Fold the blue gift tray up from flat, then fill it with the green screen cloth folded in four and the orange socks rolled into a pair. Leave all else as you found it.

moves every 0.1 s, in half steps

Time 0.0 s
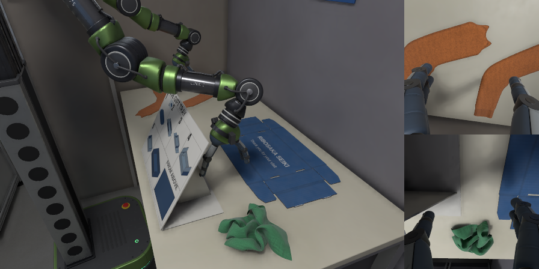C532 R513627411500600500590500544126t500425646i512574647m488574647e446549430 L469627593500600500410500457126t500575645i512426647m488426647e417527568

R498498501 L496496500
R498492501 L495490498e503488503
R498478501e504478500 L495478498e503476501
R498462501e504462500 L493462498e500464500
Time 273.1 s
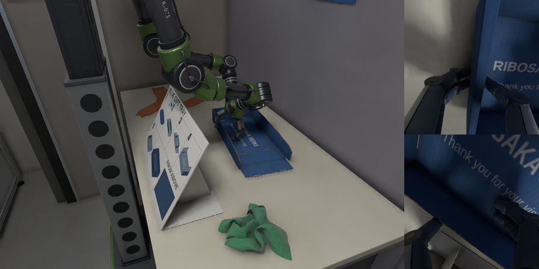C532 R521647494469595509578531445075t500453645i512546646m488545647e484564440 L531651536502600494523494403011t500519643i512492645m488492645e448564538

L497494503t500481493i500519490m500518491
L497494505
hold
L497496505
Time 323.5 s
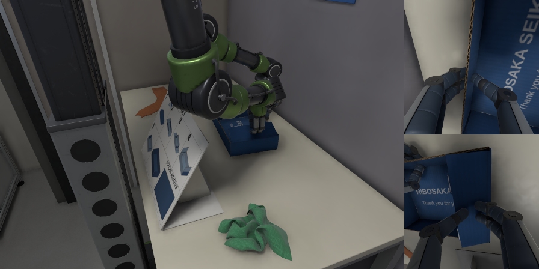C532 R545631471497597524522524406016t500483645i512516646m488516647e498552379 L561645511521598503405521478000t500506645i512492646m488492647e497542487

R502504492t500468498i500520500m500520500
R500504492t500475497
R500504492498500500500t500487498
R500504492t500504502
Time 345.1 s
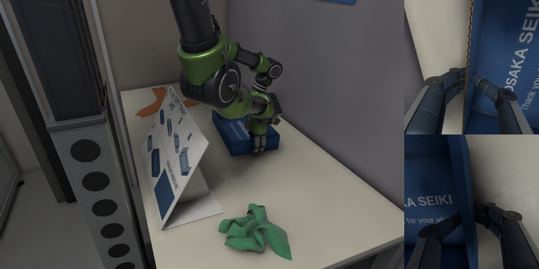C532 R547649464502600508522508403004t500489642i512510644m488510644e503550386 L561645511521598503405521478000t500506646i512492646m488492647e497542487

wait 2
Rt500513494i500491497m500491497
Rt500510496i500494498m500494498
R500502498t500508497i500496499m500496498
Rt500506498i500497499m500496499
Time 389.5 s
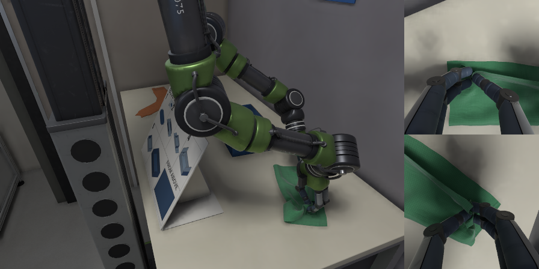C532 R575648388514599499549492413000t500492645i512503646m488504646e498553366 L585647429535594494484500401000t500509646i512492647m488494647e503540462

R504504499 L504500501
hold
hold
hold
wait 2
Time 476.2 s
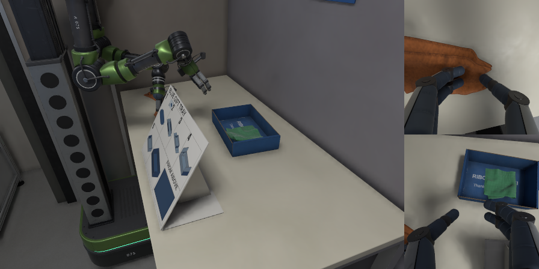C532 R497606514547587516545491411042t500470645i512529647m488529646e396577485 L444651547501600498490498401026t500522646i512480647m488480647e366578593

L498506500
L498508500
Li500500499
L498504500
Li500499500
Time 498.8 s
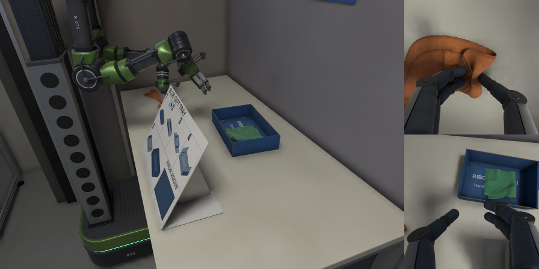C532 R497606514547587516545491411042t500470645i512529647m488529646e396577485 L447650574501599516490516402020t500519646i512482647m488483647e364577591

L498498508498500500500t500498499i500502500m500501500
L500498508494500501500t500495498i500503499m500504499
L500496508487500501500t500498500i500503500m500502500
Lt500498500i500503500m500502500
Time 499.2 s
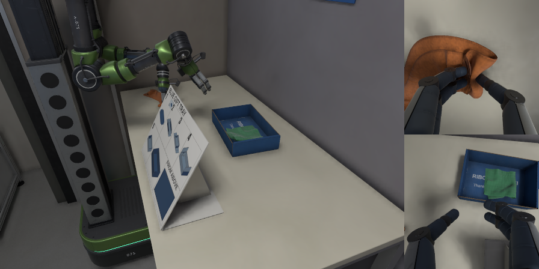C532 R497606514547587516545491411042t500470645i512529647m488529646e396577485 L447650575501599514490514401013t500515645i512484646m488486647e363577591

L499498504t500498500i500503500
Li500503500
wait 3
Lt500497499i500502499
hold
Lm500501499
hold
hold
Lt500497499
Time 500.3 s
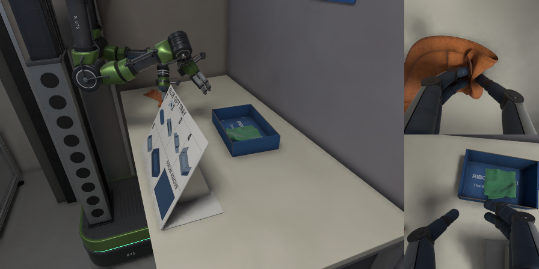C532 R497606514547587516545491411042t500470645i512529647m488529646e396577485 L447650576501599511490511401012t500515646i512487647m488486646e364577591

Lm500502500
L498500502498500500500t500493499i500506499m500505500
L499498504496500501500t500494500i500505500m500504500
L498498508492500500500t500497500i500505500m500505500
L498498508489500502500t500500499i500506499m500506499
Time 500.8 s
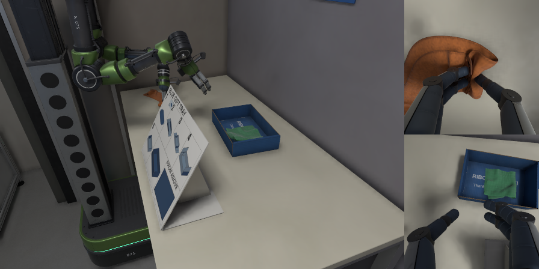C532 R497606514547587516545491411042t500470645i512529647m488529646e396577485 L447649576501600508490508401009t500514647i512488648m488488647e364577591

L498498508487500501500i500508499
L498498508487500501500m500507499
L499498506487500501500i500507499
Lt500497499i500508499m500506500
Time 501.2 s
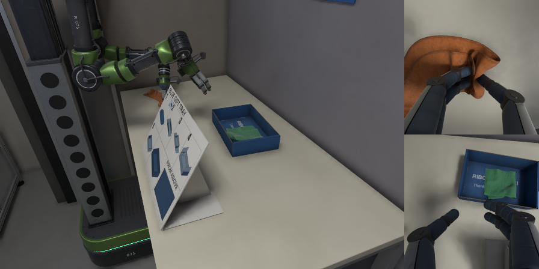C532 R497606514547587516545491411042t500470645i512529647m488529646e396577485 L447649577500600502490502401009t500517647i512492648m488492647e364578590

Lt500497499i500508499m500507499
Li500503499m500507499
Lt500495498i500505497m500504498
Lt500491497i500508496m500506497
Lt500486495i500511495m500509496
Lt500484494i500513495m500511495
hold
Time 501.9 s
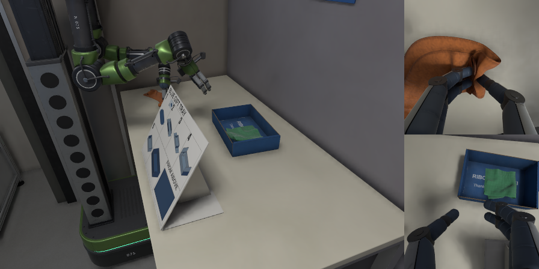C532 R497606514547587516545491411042t500470645i512529647m488529646e396577485 L447649577499600501490500401006t500517646i512494648m488494647e365578590

Li500513494
Lt500485494
Lt500483493i500514493m500512494
L498498498t500482492i500515493m500513494
L501494494
L505492487
L511490478
L515490470
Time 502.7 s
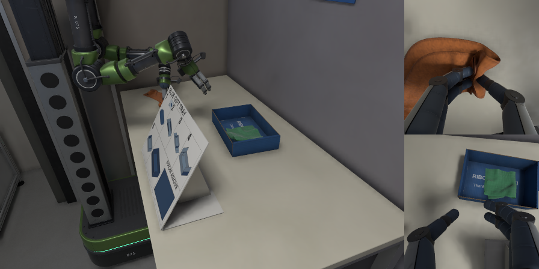C532 R497606514547587516545491411042t500470645i512529647m488529646e396577485 L448648576499600501490501400005t500516646i512494648m488494647e365578590

L517490467
L518492465
L518492465
L515490468498498500500
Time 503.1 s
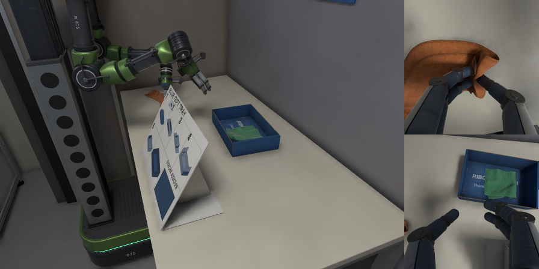C532 R497606514547587516545491411042t500470645i512529647m488529646e396577485 L451647571499600501490501401005t500516646i512494648m488494647e368578591

L514488474494498499500
L509482486486496499500
L507480497477494501500
L501480506471492500500
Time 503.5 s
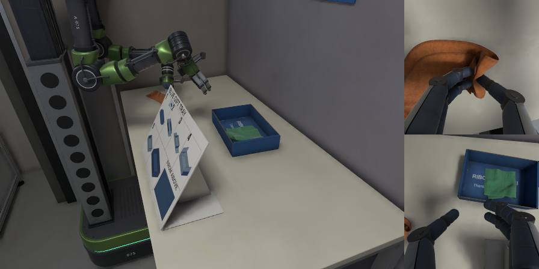C532 R497606514547587516545491411042t500470645i512529647m488529646e396577485 L453645568499600495492495400005t500516646i512494648m488494647e369578590

L499484514469490502500
L494490517469488500500
L494494517469488500500
L494496517471486500500
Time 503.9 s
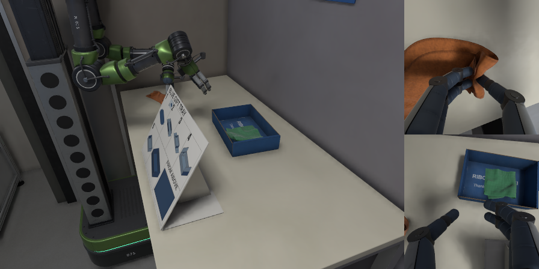C532 R497606514547587516545491411042t500470645i512529647m488529646e396577485 L453643569500598479498479402005t500516646i512494648m488495647e369578590

L494498519471486500500
L494498519471486500500
L494500519471486500500
L494502519472484498500
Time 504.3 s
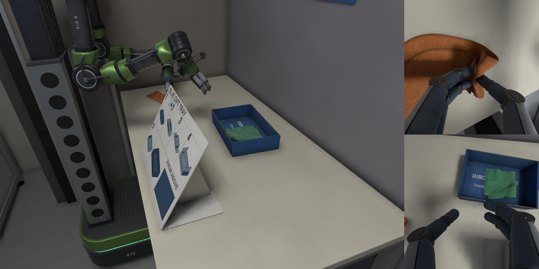C532 R497606514547587516545491411042t500470645i512529647m488529646e396577485 L452643572502593464505464407005t500516646i512494648m488495647e368578589

L494506519472482496500
L491508521474482496500
L491510521475482495500
L491512521475482495500
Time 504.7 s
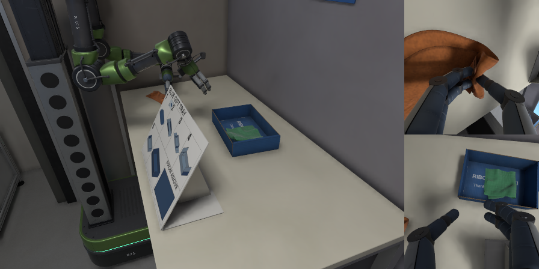C532 R497606514547587516545491411042t500470645i512529647m488529646e396577485 L452643574506588452512452413005t500516646i512494648m488495647e368578589

L493514521475480495500
L493518523477480495500
L493518521480480496500
L494518519486484497500
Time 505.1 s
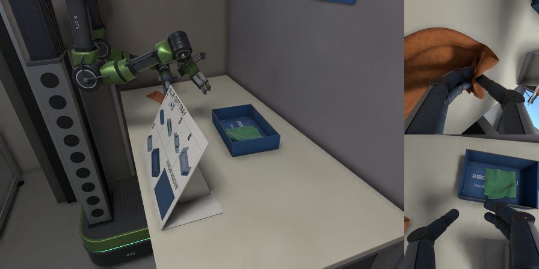C532 R497606514547587516545491411042t500470645i512529647m488529646e396577485 L451646578515580441520439423004t500516645i512494648m488495647e368578588

L495514513490488498500
hold
hold
hold
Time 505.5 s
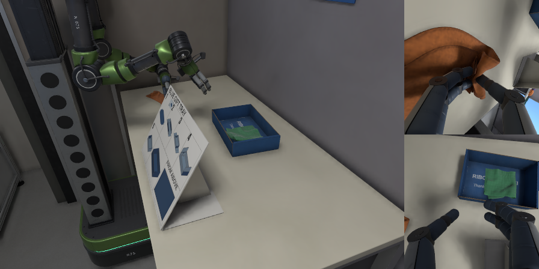C532 R497606514547587516545491411042t500470645i512529647m488529646e396577485 L451648580519577439523436427004t500516645i512494648m488495647e369578588

hold
L499496496i500514493m500512494
L499494494t500489496i500507496m500505497
L499494494502500500500t500499499i500494498m500493499
L499496496504500501500t500505500i500486499m500486500
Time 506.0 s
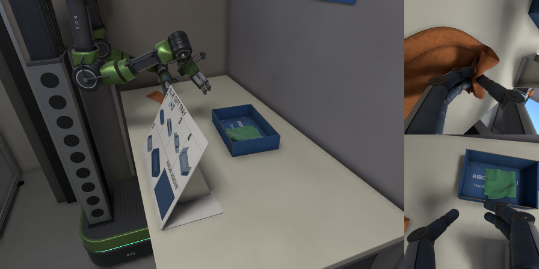C532 R497606514547587516545491411042t500470645i512529647m488529646e396577485 L451647579519577439523436427006t500515645i512493647m488493647e368578588

L498500498510500502500t500506500i500486499m500486500
L498502500513500505500t500506501i500488500m500488500
L498502502523500507500t500503500i500495500m500495500
L495502503528500510500t500501500i500499500m500499500
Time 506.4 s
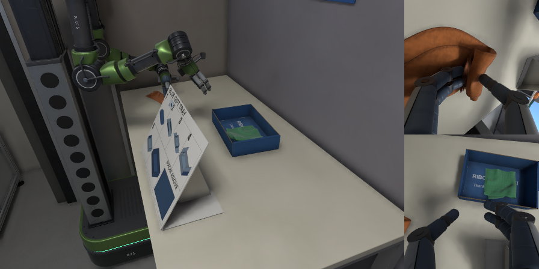C532 R497606514547587516545491411042t500470645i512529647m488529646e396577485 L451648579518580443524440424025t500521646i512479646m488479647e367578588

L497500503536500512500i500501500
L497500503540500513500t500499500m500501500
L497498503542500513500i500501500
L497496505542500513500
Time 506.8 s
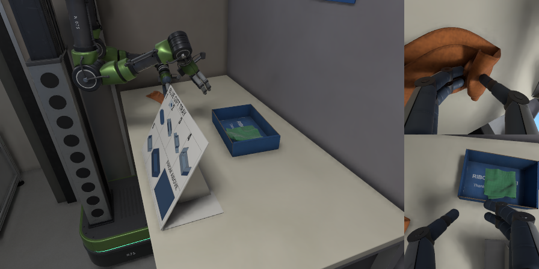C532 R497606514547587516545491411042t500470645i512529647m488529646e396577485 L450648580511592462527460413025t500521646i512479646m488480647e363577587

L497494503542500513500
L498494502544500514500
L498492498544500514500
L499492496547500512500
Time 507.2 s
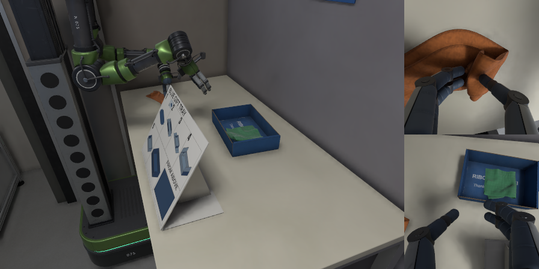C532 R497606514547587516545491411042t500470645i512529647m488529646e396577485 L450648581504599484529484406025t500521646i512480646m488480647e360577588

L499490494548500514500
L502490492547500512500
L503490495535500510500
hold
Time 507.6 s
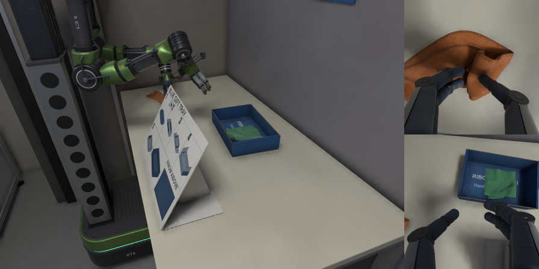C532 R497606514547587516545491411042t500470645i512529647m488529646e396577485 L450647581498600506530507405025t500521646i512480646m488480647e361577590

hold
hold
hold
hold
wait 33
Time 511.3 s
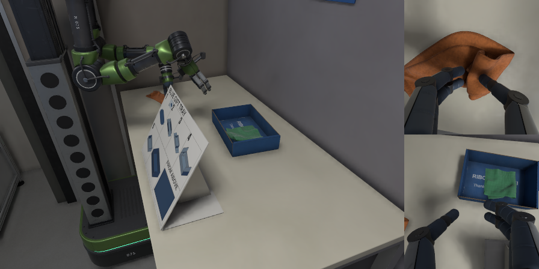C532 R497606514547587516545491411042t500470645i512529647m488529646e396577485 L450646581496599512529512405025t500521646i512480646m488480647e362577590

L499498496515496505500t500497500i500503500m500503500
L500498490531492509500t500495500i500505500m500505500
L501498484542488513500t500495500m500505500
L504498482546488516500t500495500i500505500m500505500
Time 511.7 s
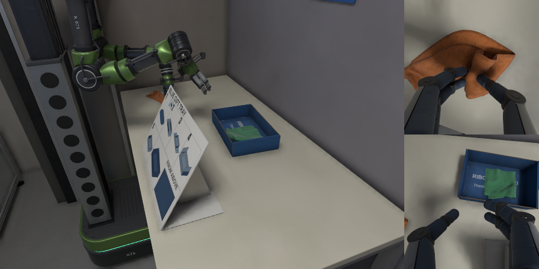C532 R497606514547587516545491411042t500470645i512529647m488529646e396577485 L450646580492597523531525408017t500517646i512483646m488483647e364578591

L504500482544486516500t500495500i500505500m500505500
L503502484540488515500t500495500i500505500m500505500
L503504486528486510500t500497499i500502499m500502499
L502504490513488505500t500492497i500506498m500507498
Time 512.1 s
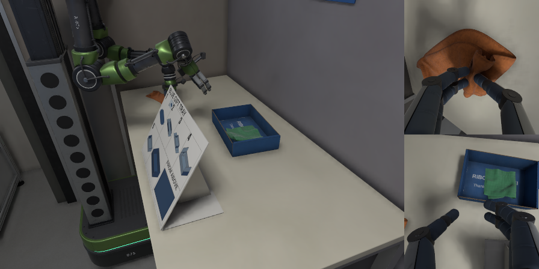C532 R497606514547587516545491411042t500470645i512529647m488529646e396577485 L451646578481588544535548419007t500512645i512488646m488488646e372578590

L498504498493488496500t500487494i500510496m500510496
L495504503476492489500t500487494i500510496m500510496
L494504507465494484500t500491496i500507497
L494504507458498479500t500493497i500506498m500506498
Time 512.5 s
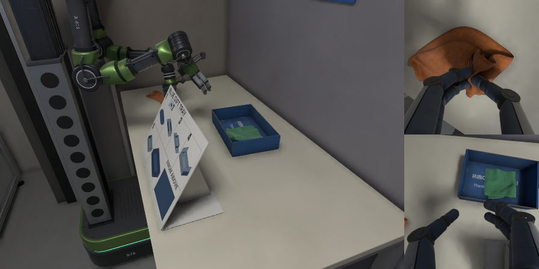C532 R497606514547587516545491411042t500470645i512529647m488529646e396577485 L451647578484593532541536416000t500507643i512491645m488492645e370578591

L494504507456498478500t500494497i500505498m500505498
L494504507456500476500t500495498
L497502505469500483500i500504499m500504499
L497500503482500490500
